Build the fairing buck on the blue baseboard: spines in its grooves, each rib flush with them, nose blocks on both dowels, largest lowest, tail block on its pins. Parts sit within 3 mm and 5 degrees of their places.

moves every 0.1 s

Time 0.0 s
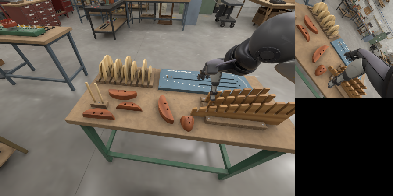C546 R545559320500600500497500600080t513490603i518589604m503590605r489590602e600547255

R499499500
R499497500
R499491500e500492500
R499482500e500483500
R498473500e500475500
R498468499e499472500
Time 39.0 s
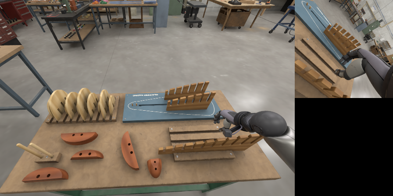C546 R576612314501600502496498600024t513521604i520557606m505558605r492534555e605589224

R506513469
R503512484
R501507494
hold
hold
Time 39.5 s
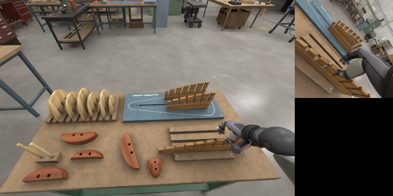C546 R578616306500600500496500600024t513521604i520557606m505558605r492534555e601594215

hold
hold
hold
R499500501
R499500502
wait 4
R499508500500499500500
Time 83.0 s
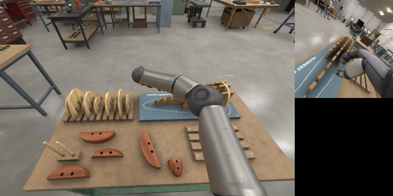C547 R521611374518594530598480504026t513520605i520559605m505559606r492534556e536559303

B500552500
B500557499
B500561499
B500565499
B499569500
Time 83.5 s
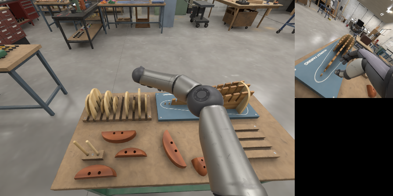C547 R521611374518594530598480504026t513520605i520559605m505559606r492534556e537559303

B499571500
B500572499
B500573499
B500573499
B500572499
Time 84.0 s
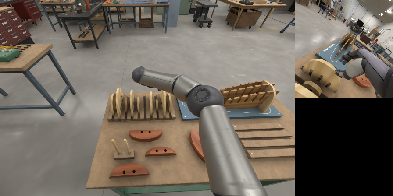C547 R521611374518594530598480504026t513520605i520559605m505559606r492534556e537559303

B500570499
B500568500
B500564500
B500560499
B500555499
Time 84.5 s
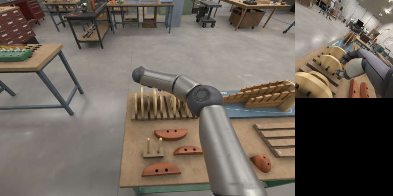C547 R521611374518594530598480504026t513520605i520559605m505559606r492534556e538559303

B500550500
B500544500
B500537499
B500530499
B500523500
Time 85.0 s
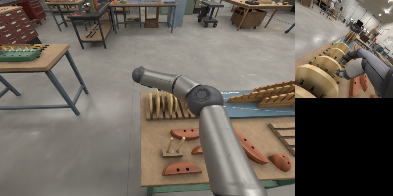C547 R521611374518594530598480504026t513520605i520559605m505559606r492534556e538559303

B500516500
B500508500
hold
hold
hold
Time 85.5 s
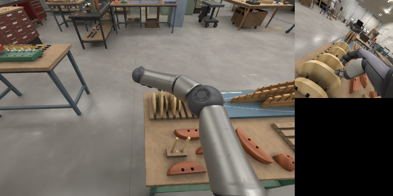C547 R521611374518594530598480504026t513520605i520559605m505559606r492534556e537559303

hold
hold
R494507500
R491515501
R491522501500499501500
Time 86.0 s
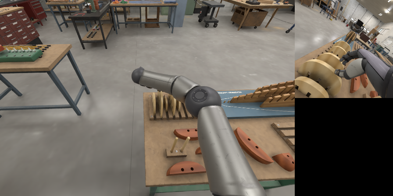C547 R520613374518594530598480504026t513520605i520559605m505559606r492534556e535560303

R493523500
R497521499
R499517499
R499510499
hold
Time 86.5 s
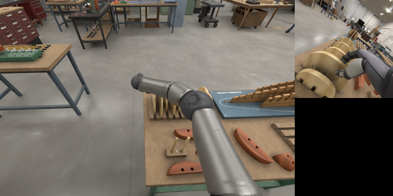C547 R518622375517594530598481505026t513520605i520559605m505559606r492534556e534565304

R499500499
Rt500506500i500495500m500495500
Rm500494500
Rt500506500i500494500m500494500
Rt500506500i500494500m500494500
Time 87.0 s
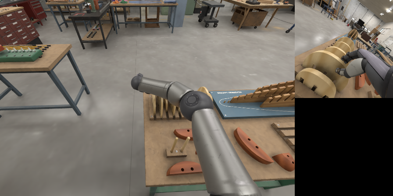C547 R518622375517594530598481505016t513525605i520554605m505554606r492534556e533565304

Rt500505500i500494500m500494500
Rt500505500i500494500m500494500
Rt500501499i500499499
Rt500508497i499496498m500497498r500500499
Rt501515494i498494497m499494496r500500497
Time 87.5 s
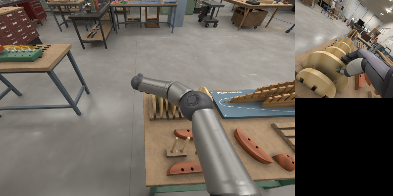C547 R518622375517594530598481505009t513527605i520550605m506548606r492534556e534565304

Rt502520492i498491497m499492495
Rt502518493
Rr500500498
Rr500500498
Rr500500498
hold
Rr500500498
hold
R499493499
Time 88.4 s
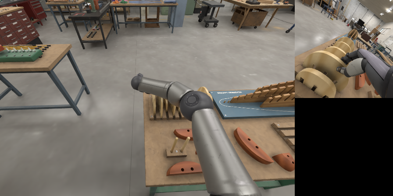C547 R518622375517594530598481505007t513529604i520549605m505549605r492534550e533565304

R499483499r500501498
R499470499
R500460498e504481498
R500450498e504479497
R500441498r500501499
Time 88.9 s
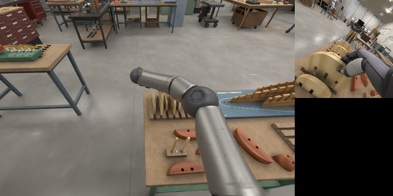C547 R518610375517594530598481505007t513529604i520549605m505549605r492535548e535559303

R502436499
R507436499
R518446499
R534460500
R549474501
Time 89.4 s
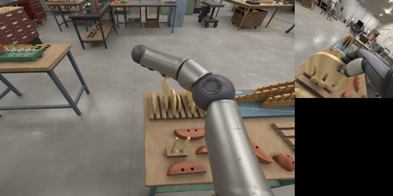C547 R524586375517594530598481505007t513529604i520549605m505548605r492536547e539547299

R560484501
R566489501
R567491501
R567491501500501499500
R567491501
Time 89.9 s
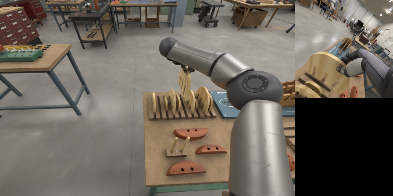C547 R551581376517594530598481505007t513529604i520549605m505548605r492536547e556542294

R568491501e536502487
R568490501e534504487
R568491501501500500500e531506488
R567491501
R567491501
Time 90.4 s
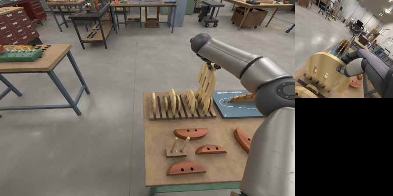C547 R581578378517594530598481504007t513529604i520549605m505548605r492536547e569543289

R567490501
R563490501
R556492501
R540494500
R522496499
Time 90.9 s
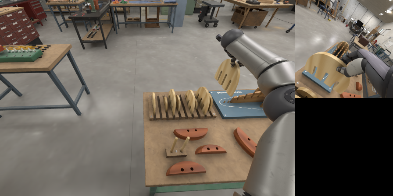C547 R607575379517594530598481504007t513529604i520549605m505548605r492536547e574546288

R507496499
Rt501517494
hold
hold
hold
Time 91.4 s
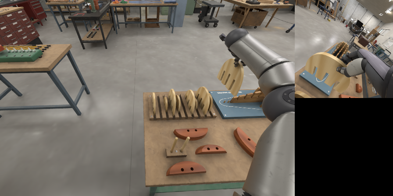C547 R609575379517594530598481504007t512529604i520549605m505548605r492536547e574546288

hold
hold
R498498499
hold
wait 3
B500496500
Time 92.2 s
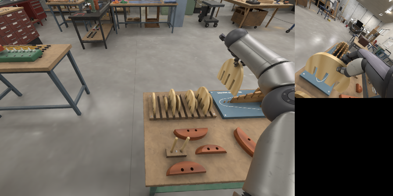C547 R609575379517594530598481504007t512529604i520549605m505548605r492536547e574547288

B500488500
R500499498 B500479500
B500471500
B500463500
B500455501
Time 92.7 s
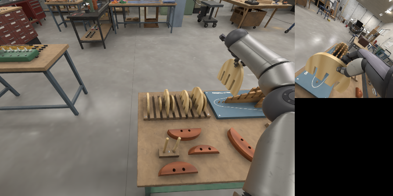C547 R609575379517594530598481504007t512529604i520549605m505548605r492536547e574547288

B500449501
B500444500
B500439500
B500434500
B500431501
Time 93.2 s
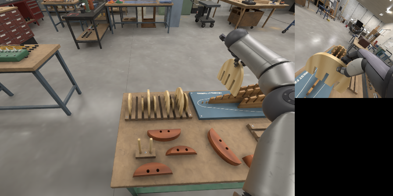C547 R609575379517594530598481504007t512529604i520549605m505548605r492536547e574547288

B500429501
B501428501
B501428500
B500429500
R498498499 B500431500
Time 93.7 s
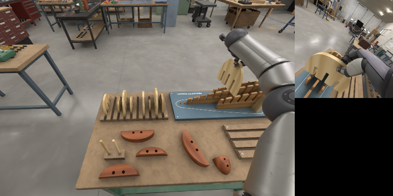C547 R609575379517594530598481504007t512529604i520549605m505548605r492536547e574546288

B500434501
B500438501
B500443500
B500449500
B500455500
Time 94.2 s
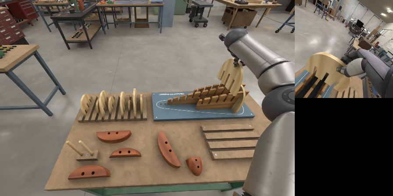C547 R609575379517594530598481504007t512529604i520549605m505548605r492536547e573546288

B500462500
B500470500
B500479501
Rt503518494m500493497 B500487500
hold
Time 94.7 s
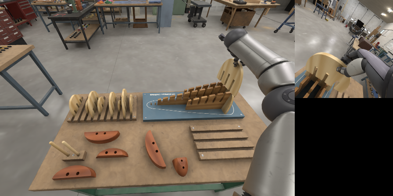C547 R608575379517594530598481504007t512529604i520549605m505548605r492536547e573546288

hold
hold
hold
hold
hold
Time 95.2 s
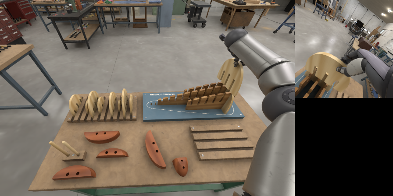C547 R609575379517594530598481504007t513529605i520549605m506549605r492536547e574546288

hold
hold
hold
R499500499502500501500
R500503500504500503500
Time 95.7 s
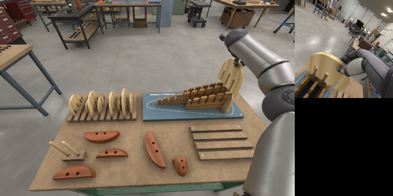C547 R609575379517594531598481504007t513529605i520549605m506549605r492536547e574546288

R501505500505500504500
R501505500505500504500
R501504500505500504500
R500504500505500503500
R499504500
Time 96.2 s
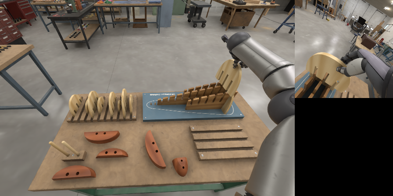C547 R610578380512592537599487503007t513529605i520549605m506549605r492536547e577547286

R499505499
R499505499
R499506498
R499506498
R499505498
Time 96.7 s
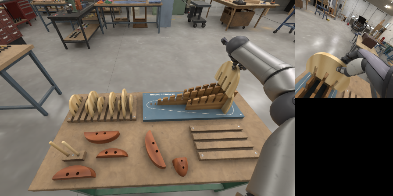C547 R610581380511592538599487502007t513529605i520549605m506549605r492536547e578548286

R499505499
R498505499
R498505499
R499505499
R499505498
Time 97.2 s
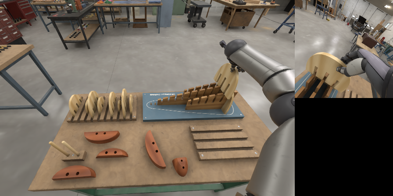C547 R610584380511592538599487502007t513529605i520549605m506549605r492536547e578549286

R499506498
R499505498
R499505499
R499505499
R499505499
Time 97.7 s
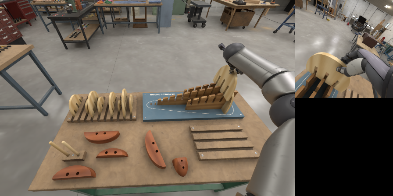C547 R610587380511592538599487502007t513529605i520549605m506549605r492536547e579550286

R499505498
R499505498
R498505498
R498505499
R498505499
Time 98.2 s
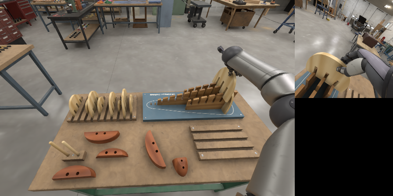C547 R610590380511592538599487502007t513529605i520549605m506549605r492536547e579551286

R499505499
R499506499
R499506498
R499505498
R499505498
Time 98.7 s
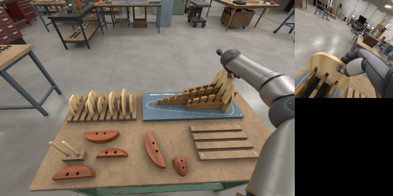C547 R610593380511592538599487502007t513529605i520549605m506549605r492536547e580552286

R499505499
R498505499
R498505499
R498505499
R499505498
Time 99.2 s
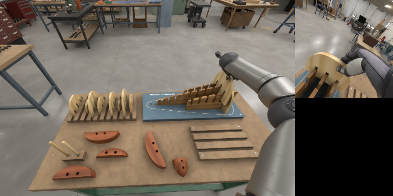C547 R610596380511592538599487502007t513529605i520549605m506549605r492536547e580552286

R499505498
hold
hold
hold
R499498499
R499499499501500501500
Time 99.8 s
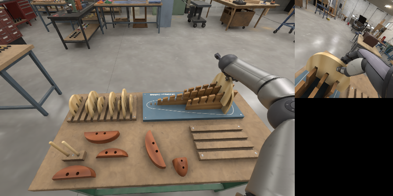C547 R610598380511592538599487502007t513529605i520549605m506549605r492536547e580553286

R498500499
R498501499502500501500
R499501499
R499501499
R499501499500500500500
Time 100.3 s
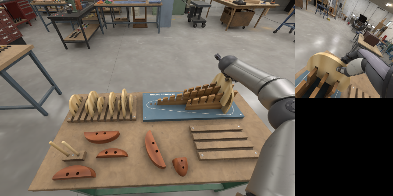C547 R610599380510591540599488502007t513529605i520549605m506549605r492536547e580553286

R499501499e502505500
R500501499
R501500499t504518493
R501500498
R499501498
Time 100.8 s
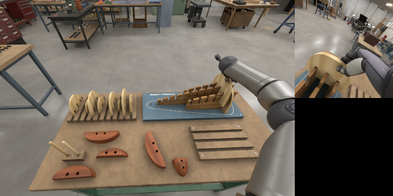C547 R610600380510591540599488502007t513529605i520549605m506549605r492536547e581555286

R498503498
R498505499
R498505499
R498504499
hold
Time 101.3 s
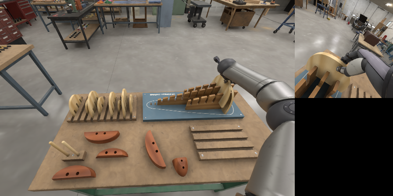C547 R610603380510591539599488502007t513529605i520549605m506549605r492536547e581555286

hold
hold
R499507499
R499517499
R499525499
R499527499
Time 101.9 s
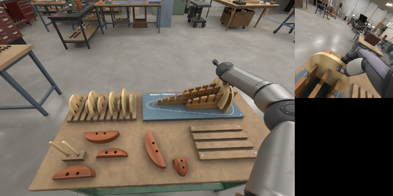C547 R610608380510591540599488502007t513529605i520549605m506549605r492536547e581557287

R499525499500500499500
R499523498500500497500
R498518498501500494500
R498514498501500492500
R498507499t502518493m499493497
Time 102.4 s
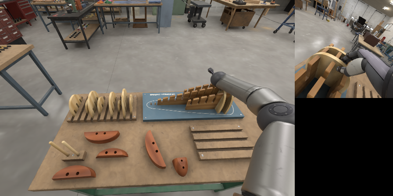C547 R610618380515590540598483502007t514529605i520549605m506549605r492536547e580561289

R498502499500500496500
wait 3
Rt501509497i499495498m500496498
Rt500499500i500499500m500499500
Rt500498500i500501500m500501500
Rt500498500i500503500m500503500
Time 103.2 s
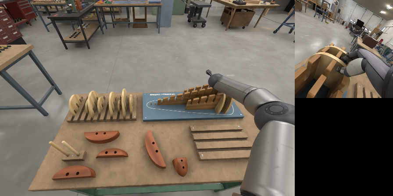C547 R610618380518590540598479503010t513528605i520551606m505550606r492536547e579561289

R499499499t500497500i500504500m500504500
Rt500494500i500506500m500506500r500499502
Rt500495500i500504500r500499504
Rt500497500r500499504
Rr500499505
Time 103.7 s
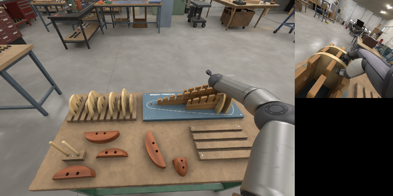C547 R610619380518590540598479502022t513522605i520557606m505556606r492535550e579561289

Rr500499504
R498493497r500499504
R497482495
R495470493t500498500i500502500m500502500e509487489
R492463493
